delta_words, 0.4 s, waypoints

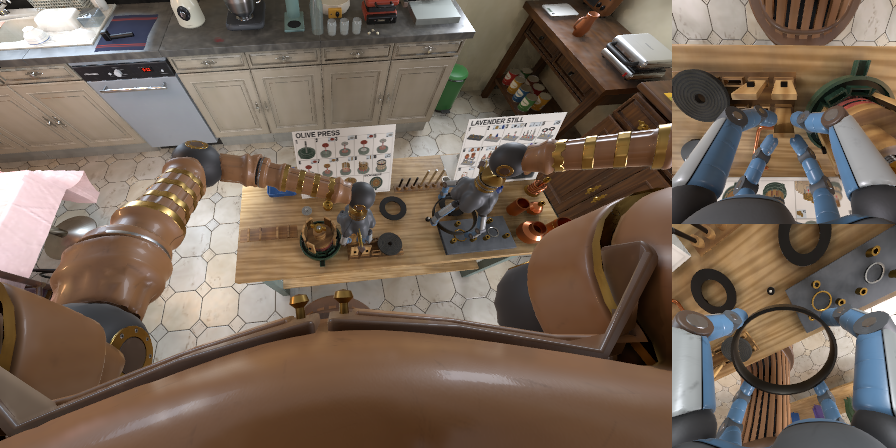R 414 720 371, 0 100 0, 37 0 -93, 140, tips 0 -79 180, 79 0 179, 0 80 179, -80 0 179. L 66 839 344, -1 100 0, -63 -1 -78, 34, tips 0 27 179, 27 0 179, 0 -27 179, -27 0 179. Base. Camera 1742, 0 91 42, 100 0 0

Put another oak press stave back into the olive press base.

R up 1 close 15t499518499i466503496m498463495r537504495 L left 1 down 5 tipaway 0 close 4t500497500i498500500m500503500r503500500 B500500500
